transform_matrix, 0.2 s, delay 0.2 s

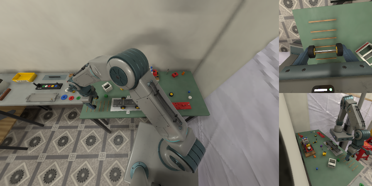R 208 573 68, 0 0 -100, 95 31 0, 87. Base. Camera -9 187 675, 52 14 -84, 28 -96 1
matrix: -0.308 0.951 0.002 0.208 0.951 0.308 0.002 0.573 0.001 0.003 -1.000 0.068; gripper: 0.087
base: 0.000 0.000 0.000

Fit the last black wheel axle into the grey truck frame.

matrix: -0.308 0.951 -0.001 0.250 0.951 0.308 -0.003 0.462 -0.002 -0.001 -1.000 0.083; gripper: 0.077
